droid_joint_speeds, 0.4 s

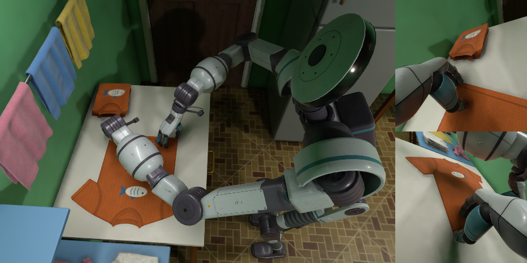R joints 67 61 -56 122 -123 54 -168, 609 -185 801, 1 0 -100, 72 69 1, 52, tips 21 22 153, 30 94 155, 6 94 154. L joints 86 3 -54 63 46 -63 -1, 879 -189 801, 0 -1 -100, -69 72 0, 52, tips 21 -22 153, 30 -94 155, 6 -95 154. Torso joints 416. Base. Camera 469 601 1963, 1 -59 -81, -100 -4 1

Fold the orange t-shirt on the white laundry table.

[0.00, 0.00, 0.00, 0.01, 0.00, 0.00, 0.00, 0.65, -0.001, 0.013, 0.000, 0.000, -0.015, -0.001, 0.000, -0.017, -0.001, 0.00, 0.00, 0.00, 0.00, 0.00, 0.00, 0.00, 0.65, -0.002, -0.013, 0.000, 0.000, 0.015, 0.000, 0.000, 0.016, 0.000, 0.000, 0.000, 0.000, 0.000]
